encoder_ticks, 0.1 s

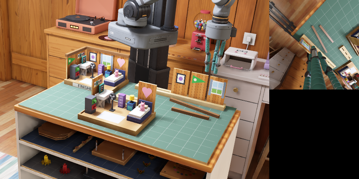R joints -59 -36 44 67 -23 82 -42, 96 587 192, 0 0 -100, 92 40 -1, 26. Torso joints 837. Base. Camera 1321 1458 681, -62 -68 -38, -76 65 7
1374,1637,2548,2808,1783,2983,1572,26,837,0,0,2048

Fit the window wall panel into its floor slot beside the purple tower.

1340,1641,2575,2777,1785,2984,1600,26,837,0,0,2048
